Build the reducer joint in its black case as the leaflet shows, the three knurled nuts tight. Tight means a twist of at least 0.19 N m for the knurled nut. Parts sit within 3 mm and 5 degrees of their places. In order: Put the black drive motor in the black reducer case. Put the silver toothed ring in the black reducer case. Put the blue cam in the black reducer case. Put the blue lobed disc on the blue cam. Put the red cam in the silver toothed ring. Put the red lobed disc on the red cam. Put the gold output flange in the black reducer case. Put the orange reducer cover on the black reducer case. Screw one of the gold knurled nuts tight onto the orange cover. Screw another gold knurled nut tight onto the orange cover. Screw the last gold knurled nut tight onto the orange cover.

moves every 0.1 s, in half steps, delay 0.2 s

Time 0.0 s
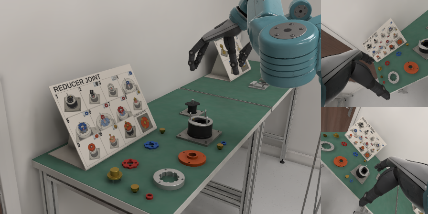C520 R591563535500600500409500541096t515488623i521606624m504606625e657571524 L542550471500600500591500459096t515512623i521394624m504394625e559524391

hold
B504499495
B514496483
B527493467
B539489452
B548486440
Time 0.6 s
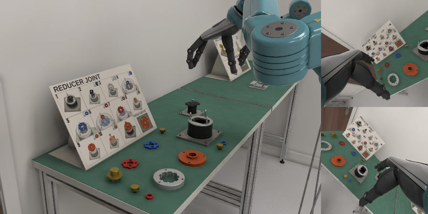C520 R592562542500600500411500546096t515488623i521606624m504606625e655571528 L539550480500600501589501454096t515512623i521394624m504394625e551524400

B553484434
B554483432
B552484436
B546486443
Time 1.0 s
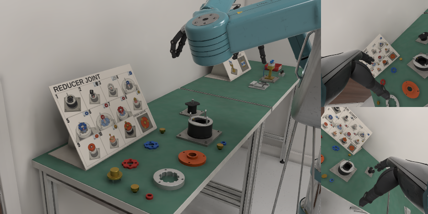C520 R591563570500600500422500562096t515488623i521606624m504606625e652571543 L528550520500600500578500438096t515512623i521394624m504394625e525524438

B536490455
B524493469
B511497486
hold
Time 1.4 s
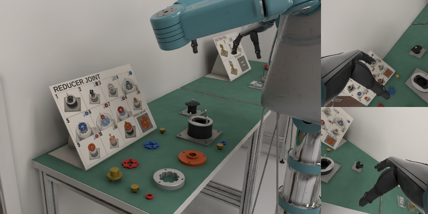C520 R595563592500600500432500573096t515488623i521606624m504606625e651571555 L525551552500600500568500427096t515512623i521394624m504394625e510524469

hold
hold
hold
hold
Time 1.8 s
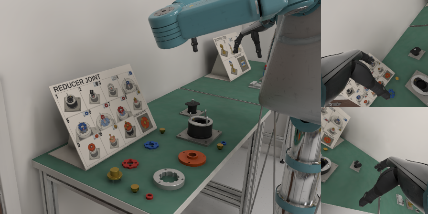C520 R595562590500600500432500573096t515488623i521606624m504606625e651571556 L525550550500600500568500427096t515512623i521394624m504394625e510524470

hold
hold
hold
hold
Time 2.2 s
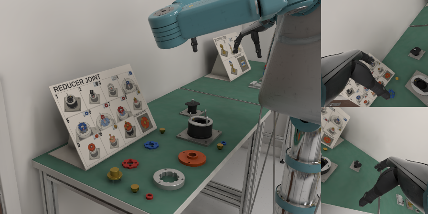C520 R595563591500600500432500573096t515488623i521606624m504606625e651571556 L525550551500600500568500427096t515512623i521394624m504394625e510524470

hold
R500508500e498508499 L500508500e507524505
R500524500e498524496 L500524500e514560508
R500540500e496538492 L500542500e519584511
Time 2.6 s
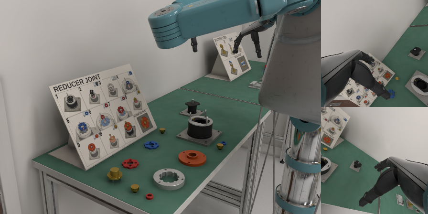C520 R595563591500600500432500573096t515488623i521606624m504606625e651572556 L525551551500600500568500427096t515512623i521394624m504394625e510525470

R500548500e495546489 L500548500e519590511
R500546500e491546489 L500546500e520586514
R500536500e486542492 L500536500e519578518
R500518500e488524496 L500518500e520558517
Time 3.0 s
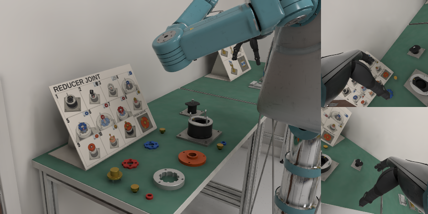C520 R595573591500600500431500573096t515488623i521606624m504606625e650581553 L525560551500600500568500427096t515512623i521394624m504394625e514544473

Le515530510
hold
hold
hold
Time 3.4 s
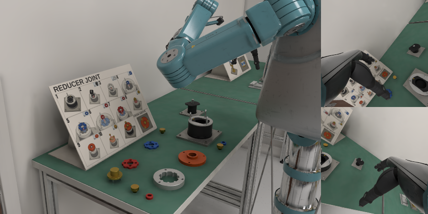C520 R595575591500600500432500573096t515488623i521606624m504606625e649584553 L525562551500600500568500427096t515512623i521394624m504394625e517551475

hold
Rm500497500
Ri498500500m500480498
Ri496500500m500453483
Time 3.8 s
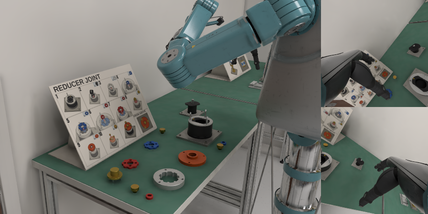C520 R595575591500600500432500573096t515488623i521606624m504606625e649584553 L525563551500600500568500427096t515512623i521394624m504394625e517551475

Ri495500500m502445459
Rm502463455
Ri498500500m502486469
hold
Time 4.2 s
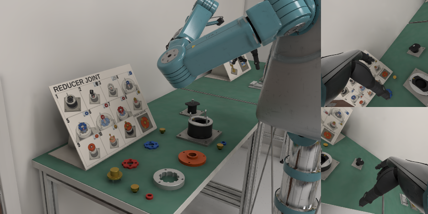C520 R595575591500600500432500573072t515488623i516605624m506546587e649584553 L525563551500600500568500427096t515512623i521394624m504394625e517551475

hold
R488510506t500501500i500499500e506500512 L497512498500504500500t500499500i500501500m500501500
R472522515500502500500t500506501i500493501m500500499e514500525 L493530493500510500500t500494501i500506501m500507500
R455536525500504500500t500511501i500488501e520496544 L486556488500520500500t500489501i500511501m500512500
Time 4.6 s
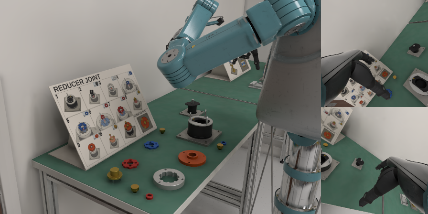C520 R594576592500600500432500573070t515489623i516604624m506543575e649584554 L525564551500600500567500426096t515511623i521396625m504395625e517552474

R441544532500506500500t500515501i500485501e520490558 L480576483500530500500t500485501i500514501m500512500
R435550537500506500500t500513500i500486500e515484565 L475592480500534500500t500487500i500512500m500512500
R432552538500506503500t500512500i500487500e510478566 L475598477500536500500t500488500i500511500m500512500
R432552538500504503500t500513500i500488500e503474566 L475600477501538498500t500494500i500510500m500512500
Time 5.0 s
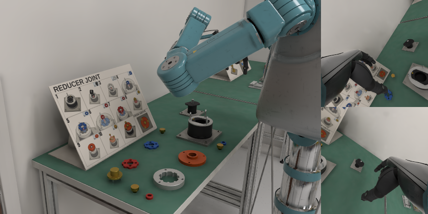C520 R583584598501600500434501575047t515504624i516587625m506543574e652582565 L521578548500600500552500415072t515496625i521411626m504408625e518555460

R433552539499504502500t500513500i500488500e491472557 L475600477501538498500t500494500i500504500m500505500
R433552539499506502500t500511500i500489500e481472548 L475600477500536500500t500496500i500504500m500504500
R432552538500506503500t500509500i500495500e471472538 L473600479500536500500t500496500
R432552538500506503500t500503500e466468535 L477590481502532501500t500492499i500507499m500504499
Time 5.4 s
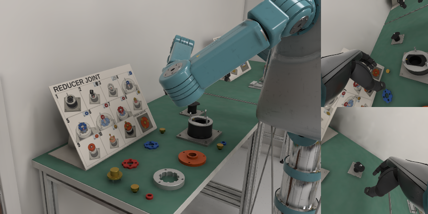C520 R569596606501600500437501578024t515519624i516572625m506543574e650576577 L516600543500600499527499404054t515488624i521419626m504419625e519556447

R432552538500506503500t501507499i501489498m500500499e456470520 L480578483502528501500t500499500i500501500m500501500
R435552537500506503500t500501500i500498500m500501500 L486558488500522500500
R437552534t500505499i500496499 L491538491500514500500i500497500
R449546527502502501500t501519495i502485495m500500498 L495518497500508500500
